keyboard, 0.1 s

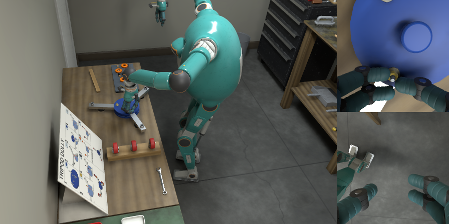R -2 977 2021, 0 100 0, -35 0 94, 40, tips 0 -29 145, 12 28 146, -12 28 146. L -138 1149 1312, 1 100 1, 59 -1 81, 2, tips 0 11 129, 12 -11 131, -12 -5 129. Base. Camera 1187, 3 66 75, 100 -5 0

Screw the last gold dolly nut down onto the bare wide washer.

R> x1 L> a2 s1 e12 j1 x2 index 0 1 0
